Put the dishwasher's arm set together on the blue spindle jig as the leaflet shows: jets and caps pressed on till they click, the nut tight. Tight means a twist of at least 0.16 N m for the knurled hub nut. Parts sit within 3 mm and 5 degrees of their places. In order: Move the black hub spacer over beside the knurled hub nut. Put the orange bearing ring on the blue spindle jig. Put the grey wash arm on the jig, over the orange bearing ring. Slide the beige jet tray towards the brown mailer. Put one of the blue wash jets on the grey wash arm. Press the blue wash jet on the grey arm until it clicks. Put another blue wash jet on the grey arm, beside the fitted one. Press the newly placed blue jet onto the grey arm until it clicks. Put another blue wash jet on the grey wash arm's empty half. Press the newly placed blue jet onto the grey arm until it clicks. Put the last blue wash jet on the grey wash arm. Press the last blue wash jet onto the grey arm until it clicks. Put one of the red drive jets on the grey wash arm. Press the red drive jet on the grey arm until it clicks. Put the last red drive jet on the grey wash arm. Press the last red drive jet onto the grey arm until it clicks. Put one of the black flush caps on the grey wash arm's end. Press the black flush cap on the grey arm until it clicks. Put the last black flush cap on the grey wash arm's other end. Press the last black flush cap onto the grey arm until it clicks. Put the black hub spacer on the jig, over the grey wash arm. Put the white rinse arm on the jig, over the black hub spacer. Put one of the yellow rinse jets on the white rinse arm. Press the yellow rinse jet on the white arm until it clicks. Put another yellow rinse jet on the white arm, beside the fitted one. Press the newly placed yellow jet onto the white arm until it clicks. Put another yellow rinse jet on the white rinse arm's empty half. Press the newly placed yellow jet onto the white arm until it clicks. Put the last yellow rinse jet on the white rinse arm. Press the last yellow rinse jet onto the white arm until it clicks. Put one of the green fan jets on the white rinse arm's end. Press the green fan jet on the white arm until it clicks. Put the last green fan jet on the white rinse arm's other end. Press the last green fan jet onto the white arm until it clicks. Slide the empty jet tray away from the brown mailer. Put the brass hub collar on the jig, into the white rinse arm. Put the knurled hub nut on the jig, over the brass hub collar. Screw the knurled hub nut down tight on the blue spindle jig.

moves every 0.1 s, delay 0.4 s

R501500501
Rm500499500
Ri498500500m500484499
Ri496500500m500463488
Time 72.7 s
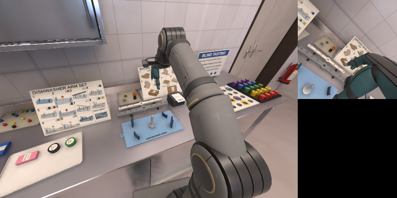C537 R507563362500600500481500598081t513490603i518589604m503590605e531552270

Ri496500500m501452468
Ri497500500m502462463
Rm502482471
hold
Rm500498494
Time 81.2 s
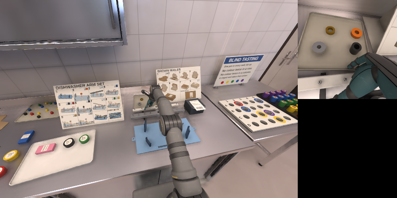C537 R497650415455586476540544581057t513489603i513582606m505537563e523595326

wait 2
Ri500499500
Ri500500499
hold
Ri500501500
Ri500500501
Ri500503500
Ri500507499
Ri500508498
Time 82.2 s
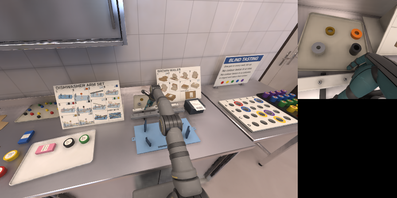C537 R497650415455586476540544581056t513489603i513579605m505537563e522595326

Ri500507498
hold
hold
R501496500
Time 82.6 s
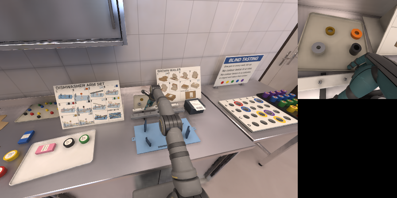C537 R497650415455586476540544581060t513489603i513586605m505537563e522595326

R501492500
R501483500
R501475499t500507501i500497501
R500470499t500512501i500492501
R500471500t500515501i500488501
R500480500t500513500i500489500
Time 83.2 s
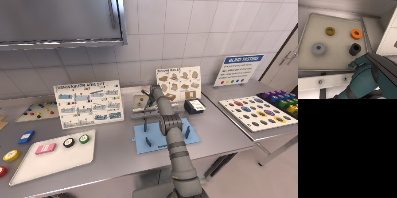C537 R497649415455586476540544581060t513489603i513588604m505537563e523595326

Rt500512500
Rt500506500i500494499
Rt500507500i500492500
Rt500508500i500493500m500500499
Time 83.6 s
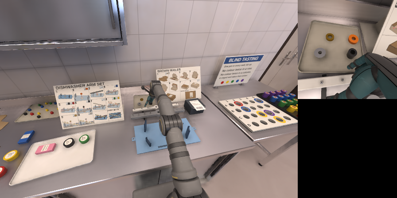C537 R497641415455586476540543581046t513500605i513580607m505537563e522595326

Rt500501500i500499500
R502500501501500500500t499500500i500497500
R505502506504501499500t500510498i501486498m500500499
R510505514509501499500t500501500i500498500m500500501
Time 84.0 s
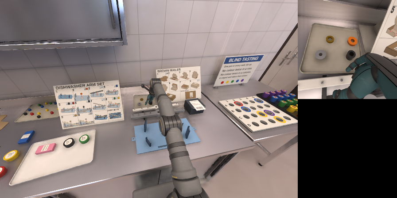C537 R497638415455586476540544581029t513511605i513568606m505537563e522596326

R517510524515501498500t500499500m500500501
R524512530520501497500
R528512532524502496500
R529509528525501496500
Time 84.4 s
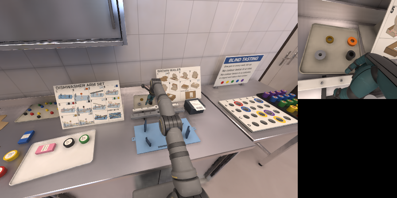C537 R498639416455587479541541581019t513517604i513560605m505537562e523594326

R527506522523501496500
R522504515519500496500
R514502509512500497500
hold
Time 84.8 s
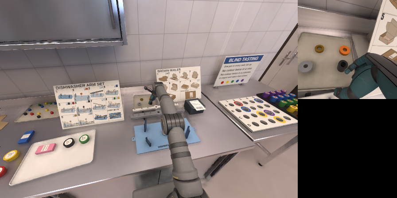C537 R506643426458591499543521588025t512514604i513565606m505537563e525590324

hold
R501499500501500500500
hold
hold
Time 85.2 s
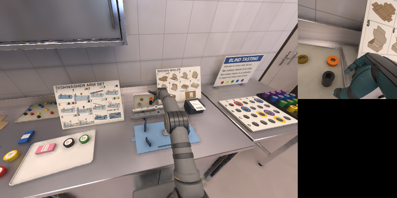C537 R512644432462591517543501590025t512514604i513565606m505537563e527586322

R493503504
R485507508
R479513511
R478517511
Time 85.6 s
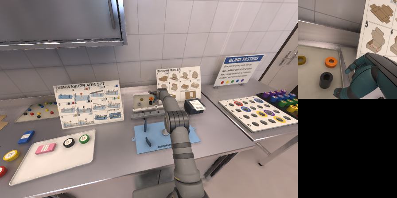C537 R513644432462591518543500590025t512514604i513565606m505537563e527586322

R484519508
R491518505t500503500i500497500
R497513502t500505500i500495500
Ri500495500
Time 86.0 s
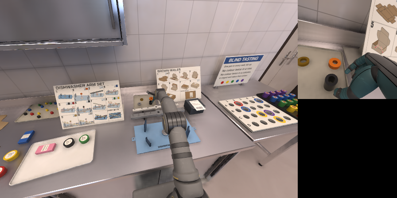C537 R509646434462591518543500590025t512514604i513565606m505537563e525590324

Rt500505500i500494500
Rt500504500i500495500
Rt500504500
Ri500496499
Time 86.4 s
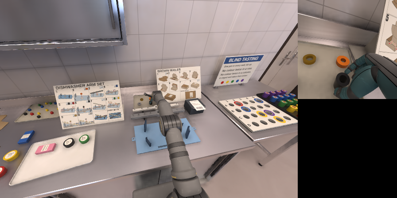C537 R505652436462591518543500590022t513515604i513563606m505537563e522596326

Rt501510498i501489497m500500498
Rt501516495i502483494m500500497
R500496499t501514496i502486496
R498490499t501514496i502486496m500500497
